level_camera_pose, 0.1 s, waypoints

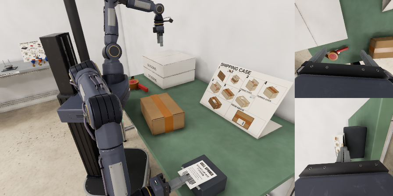R 80 543 382, 91 0 41, 0 100 0, 0. L 72 249 1287, 0 100 0, 10 0 -99, 110. Base. Camera 621, -4 48 88, 100 9 0
R520636345591500541500600500000 L518562572500600500510500401110 B500500500

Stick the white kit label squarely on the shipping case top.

R520636345591501542499600500000 L518562572500600499512499401110 B501500500
